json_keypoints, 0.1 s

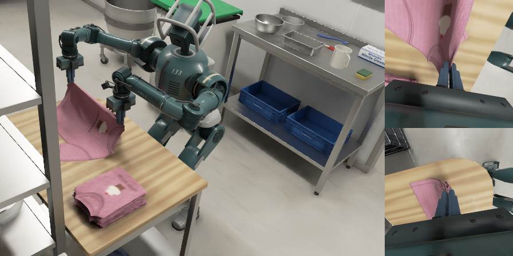R 453 -289 938, 2 1 -100, -100 -1 -2, 4. L 441 94 937, 0 -1 -100, -100 -2 0, 4. Base. Camera 1223 1178 1892, -61 -54 -58, -73 67 14
{"right": {"points": [450.7, -289.5, 1057.9, 464.5, -288.8, 938.1, 441.0, -289.1, 937.7]}, "left": {"points": [441.7, 94.9, 1057.0, 429.1, 93.8, 937.1, 453.6, 94.2, 937.0]}, "base": [0.0, 0.0, 0.000]}

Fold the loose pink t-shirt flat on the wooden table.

{"right": {"points": [435.3, -280.1, 1086.8, 447.9, -279.6, 967.0, 426.0, -279.8, 966.7]}, "left": {"points": [426.9, 103.9, 1086.4, 415.3, 103.1, 966.5, 436.8, 103.5, 966.4]}, "base": [-0.1, 0.0, 0.000]}
